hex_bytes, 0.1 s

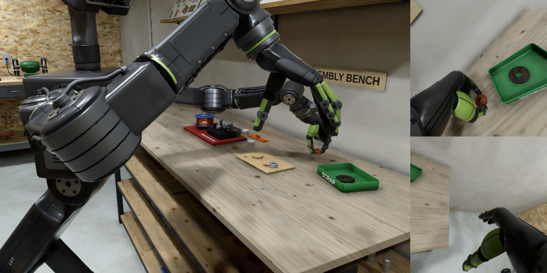R 148 143 563, 0 100 0, 99 0 -13, 96, tips 15 -12 123, 21 106 124, 4 106 125, -13 107 122, -28 104 102. L 378 364 1102, -1 100 1, -96 -1 -26, 14, tips 15 -26 124, 16 -65 126, 6 -45 62, -10 -43 56, -22 -41 51. Base. Camera 435, 0 27 96, 100 1 0

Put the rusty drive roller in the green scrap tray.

8008008008008008000008008008008008008008008008008008008008008008008EA78882E7FE7F589DFFF800800800800800800800800800800800800800800800800800800
